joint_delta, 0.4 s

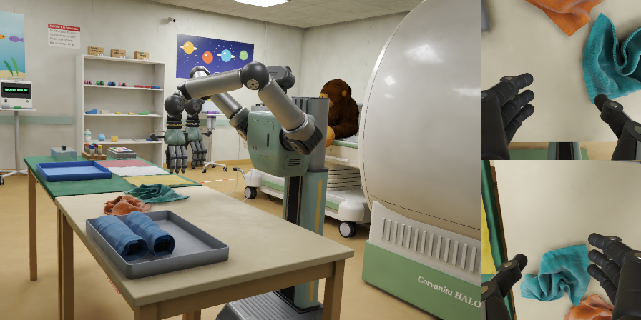R joints 139 25 -116 120 -65 37 78, 426 -95 953, 0 0 -100, -26 97 0, 79, tips 0 -54 145, 23 43 147, 0 43 147, -23 43 147. L joints 133 11 -127 87 -66 44 -108, 564 83 959, -1 0 -100, 1 -100 0, 79, tips 0 54 145, 23 -43 147, 0 -43 147, -23 -43 147. Torso joints 573. Base. Camera 1068 1606 1233, -45 -88 -15, -89 45 5

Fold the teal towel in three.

R466457482463526473486470t500515500i500487500m500483500r500487500 L457435477415524508456473t500485500i500517500m500512500r500518500 B500500500
